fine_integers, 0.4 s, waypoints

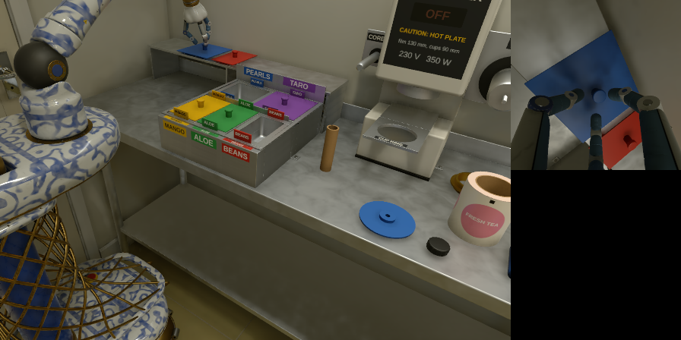R 742 95 1059, 34 1 -94, 48 -86 16, 42, tips 0 -28 147, 25 15 147, -26 15 147. Base. Camera -358 -887 1425, 70 44 -56, 56 -83 5
74164,9471,105906,29110,7895,5082,4242,0,-2825,14667,2521,1461,14687,-2604,1539,14701,0,0,0

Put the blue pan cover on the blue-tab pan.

75234,9252,103909,29182,7801,5146,2766,0,-2052,14667,1777,1020,14690,-1855,1094,14687,9,22,5
